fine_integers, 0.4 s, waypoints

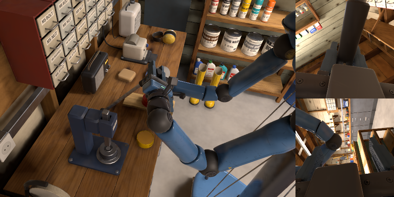R 520 41 206, -26 97 -3, 10 0 -99, 94. L 593 116 537, 26 -96 12, 77 28 58, 30. Camera 502 807 1084, 11 -69 -71, -97 -23 7
51971,4077,20583,-15743,-2872,1238,9400,59274,11613,53676,12088,8411,-5576,3050

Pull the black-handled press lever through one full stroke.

51982,4093,20511,-15745,-2871,1241,9400,72744,11895,59980,8734,11316,-7298,0
